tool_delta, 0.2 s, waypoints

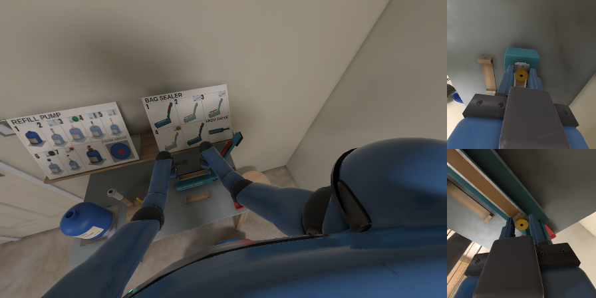R -91 856 477, 0 100 0, 27 0 96, 33. L -292 856 417, 0 100 0, -20 0 98, 33. Base. Camera 968, 0 80 60, 100 0 0

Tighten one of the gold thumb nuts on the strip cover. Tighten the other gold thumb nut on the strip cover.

R499500500500500490500 L500500499500500490500 B500500500
